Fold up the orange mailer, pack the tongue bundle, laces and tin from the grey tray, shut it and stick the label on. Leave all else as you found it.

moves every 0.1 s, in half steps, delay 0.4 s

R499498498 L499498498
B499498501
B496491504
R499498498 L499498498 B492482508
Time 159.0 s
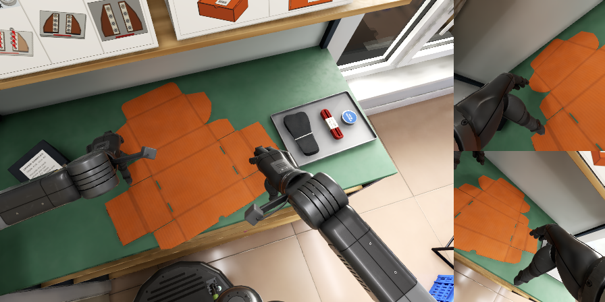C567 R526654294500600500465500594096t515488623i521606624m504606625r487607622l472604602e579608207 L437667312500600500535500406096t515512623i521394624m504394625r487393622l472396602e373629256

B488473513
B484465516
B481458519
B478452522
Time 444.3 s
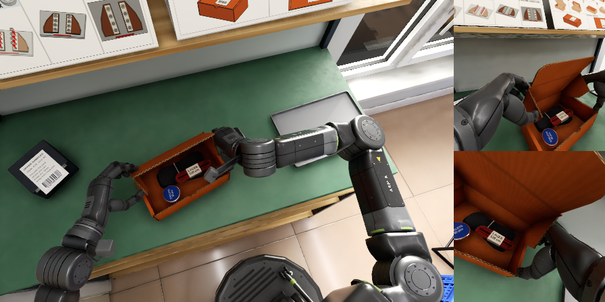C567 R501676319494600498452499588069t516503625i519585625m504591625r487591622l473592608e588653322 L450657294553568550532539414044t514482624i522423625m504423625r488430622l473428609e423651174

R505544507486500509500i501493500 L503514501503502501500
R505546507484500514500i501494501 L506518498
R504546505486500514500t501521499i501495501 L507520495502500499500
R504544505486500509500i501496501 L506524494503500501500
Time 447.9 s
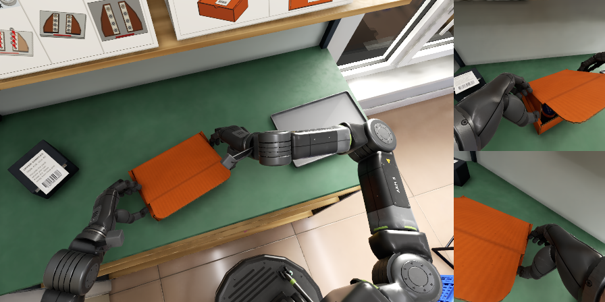C567 R501677320475596486453501588069t515507624i521592625m504591625r487591622l473592608e598658322 L449669287548581534543512410046t515484624i522423625m504422625r488422622l473420609e423646172

R502528499502490499500t493497500 L505398507481502519500t500501500i500499500m500500501e515428548
R503534501499494496500i501501500 L517402513483500519500t499500500m500501500
R502538499495496493500t493496499i501501500 L536414519484500521500t500499500i500501500m500501500
R502542499495498493500t492495499i501501500 L563434528482500521500t500499500
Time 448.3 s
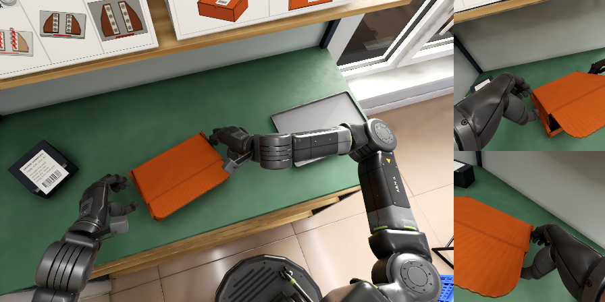C567 R501676319475596489448496585070t513505624i520590625m504591625r487591622l473592608e598658322 L446656287533590529547511412037t515479624i521427625m504427625r488426622l473425609e424638176

R503544497496498495500 L582462534481500519500
R503544497495500493500t501498500 L593486541481500519500i500499500m500501500e552440579
Rt506501500 L594500543483500519500t500499500i500499500e558446579
Rt507502500 L593506545483500519500e565452581
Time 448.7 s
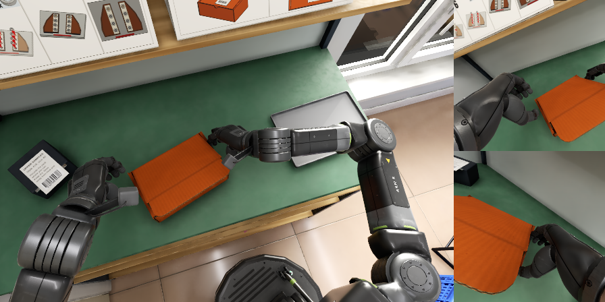C567 R500677320477596484445501584071t512504625i521591625m504591625r487591622l473592608e598658322 L450637289520596518545507411037t515479624i521426625m504427625r488427622l473425609e428624187

R498538501t505501500 L580506539485500516500t500501500i500501500m500499500e564462573
Rt505502500i497497501 L547502524491500510500t500501500i500502500m500499500
R497538499t505502501
Rt505502501i497497502
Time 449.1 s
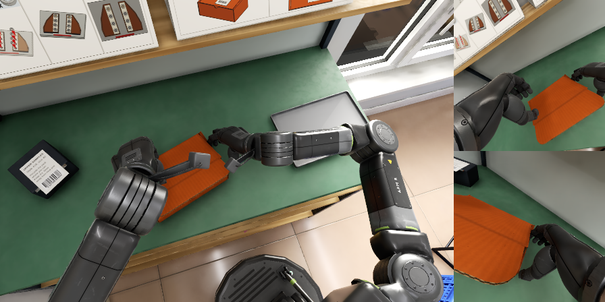C567 R501677319475596487446497584075t510501624i523593624m504591625r487591622l473592608e599659322 L470634296506600505545502410037t515479624i521426625m504428625r488427622l473425609e439611203

Rt505503501i496496502 Lm500501500
Rt506503500i496496502
hold
Rt507503500i495496501
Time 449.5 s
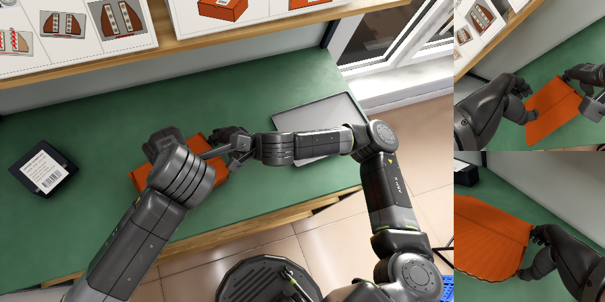C567 R501677319474596487445497584075t512501624i523593625m504591625r487591622l473592608e599659322 L478634300500600499545500411037t515479624i521428625m504427625r488427622l473425609e448606213

hold
Ri495497500 L492502503
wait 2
Rt506502501i496495500
Ri496494500 L497502503500500500500
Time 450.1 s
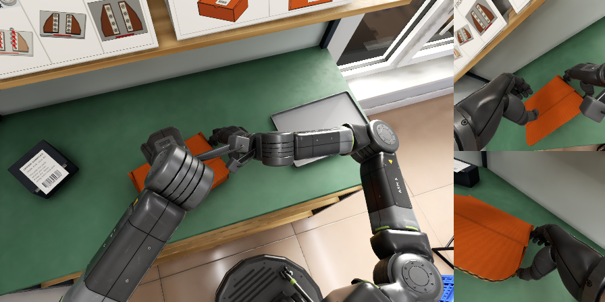C567 R501677319474596487445497583074t514503624i521593626m504591625r487591622l473592608e599659322 L478634299500600500545500410036t515479624i521428625m504428625r488427622l473425609e447606213

R497528499i496493500 L499506498503500503500
R498514501t505503501i497494501m500499500r500499500l500498501 L503512490508500506500
R497500503t502502500i499497501r500497500 L505516485513498506500
R497488503t499501500r500494500 L508516482513498506500
R489486510491502493500i501499500r500498500 L512514479513498506500
